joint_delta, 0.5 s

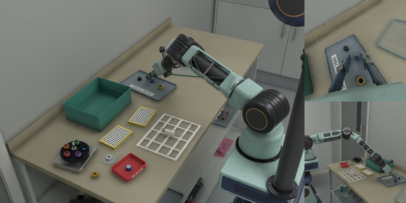R joints 14 74 -42 70 112 32 93, 701 -442 46, 64 -28 -71, -39 -92 1, 38. Torso joints 407. Base. Camera -130 913 1035, 43 -69 -59, -86 -51 -3

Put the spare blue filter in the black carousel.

R505512506493514496487500 B500500500
